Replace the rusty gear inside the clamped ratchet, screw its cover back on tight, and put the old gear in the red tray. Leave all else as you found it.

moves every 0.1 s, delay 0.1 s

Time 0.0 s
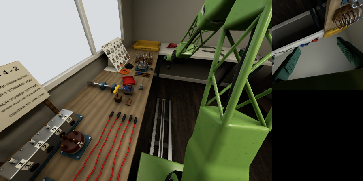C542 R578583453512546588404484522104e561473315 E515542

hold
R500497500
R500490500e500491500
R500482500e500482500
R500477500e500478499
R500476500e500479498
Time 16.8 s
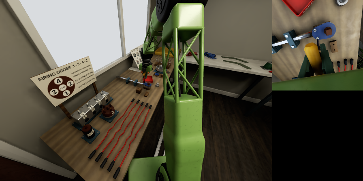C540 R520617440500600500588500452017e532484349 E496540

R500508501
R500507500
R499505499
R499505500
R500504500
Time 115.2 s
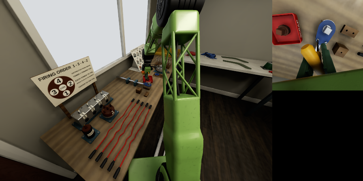C540 R524621447500600500511500401020e534488356 E496540

R500501500500512500500
R500501500500512500500
R500501500500513500500
R500501500500513500500
R500501500500513500500
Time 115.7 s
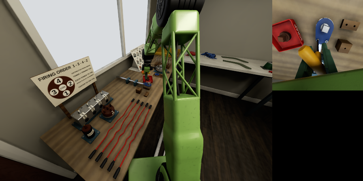C540 R523621447500600500492500400024e534488356 E496540

R500500500500513500500
R500500500500513500500
R500500500500513500500
R500500500500514500500
R500500500500514500500
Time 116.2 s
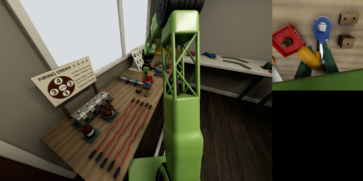C540 R523621447500600500474500404026e534488356 E496540

R500500500500514500500
R500500500500514500500
R500500500500514500500
R500500500500514500500
R500500500500514500500
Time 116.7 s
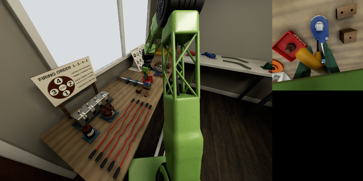C540 R523621447500600500454500411029e534488356 E496540

R500500500500514500500
R500500500500514500500
R500500500500502500500
hold
hold
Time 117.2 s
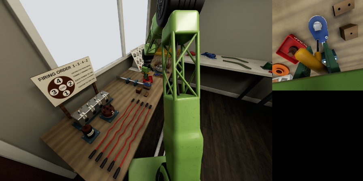C540 R523622447500600500446500416029e534488356 E496540

hold
R500500500500502500500
R500500500500500500500
R500500500500488500500
R500500500500474500500
R500499500500467500500
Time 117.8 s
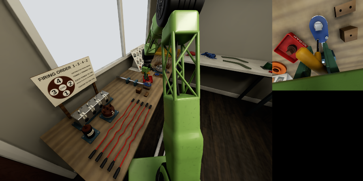C540 R523622447500600500454500411026e534488356 E496540

R500498500500467500500
R500488500500479500500
R499477498500491500500
R492481488500485500500
R483493478500471500500
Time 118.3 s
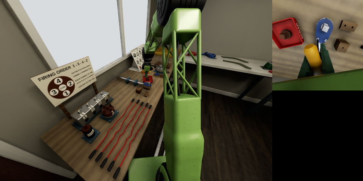C540 R523617447500600500500500400017e534486353 E496540

R478503473500463500500
R477508472500461500500
R478510472500461500500
R478510472499461500500
R480509475499465500500
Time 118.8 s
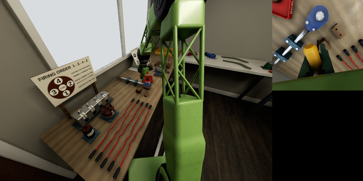C540 R512618433500600501562501422017e529481344 E496540

R484507480500472500500
R491504487500484500500
hold
R500500500499499500500
hold
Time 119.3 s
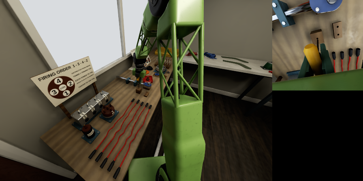C540 R505621424500600500589500454017e525480341 E496540

hold
hold
R500500500500499500500
hold
hold
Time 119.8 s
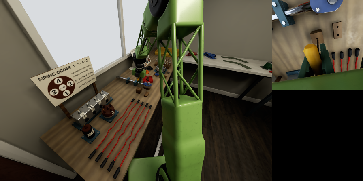C540 R505621424500600500589500455017e525480341 E496540

R500501501501501500500
R499503501501502501500
R499506500
R500508500
R500508500
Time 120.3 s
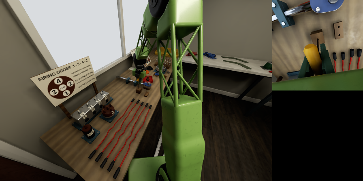C540 R505623424499600501589501454017e525480342 E496540

R500506500
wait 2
R500500500
hold
R500501500
R500509500
R500517500
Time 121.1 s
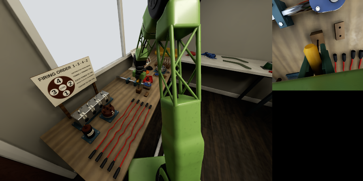C540 R505625424499600501589501454017e525481343 E496540

R500520501
R500518500
R500511500
R500503500500500500523
hold
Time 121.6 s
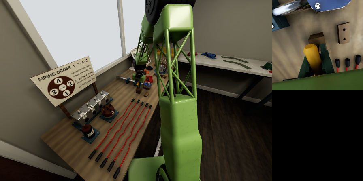C540 R505634424499600500589501454017e524485349 E496540

R500500500
hold
hold
hold
hold
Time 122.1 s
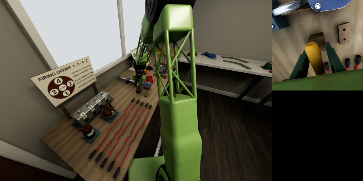C540 R505634424499600500589501454040e524485349 E496540

hold
R500489500
R500476500
R500462499501500500500
R500456499503500500508
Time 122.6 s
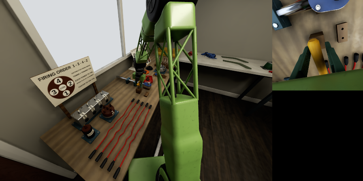C540 R505629424499600501589501454040e524483346 E496540

R501457497508500502500
R502462494514500504515
R502464493517500504500
R501465493517500504505
R501470495515500504500
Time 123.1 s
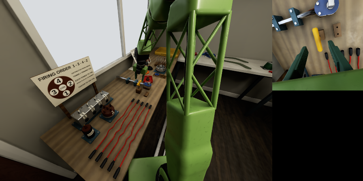C540 R506607422495598520588513455056e530471323 E496540

R502475496512500503500
R501486498507500501500
hold
hold
hold
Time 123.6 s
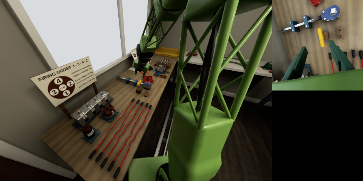C540 R506596420491593537587525458060e533466308 E496540

hold
hold
hold
hold
hold
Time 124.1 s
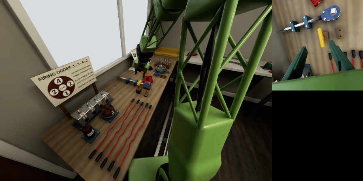C540 R506596420491593537588525458060e533466308 E496540

hold
hold
hold
hold
hold
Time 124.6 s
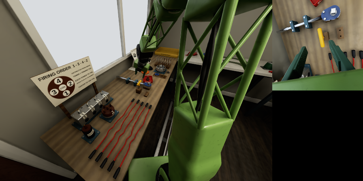C540 R506596420491593537588525458060e533466308 E496540

done
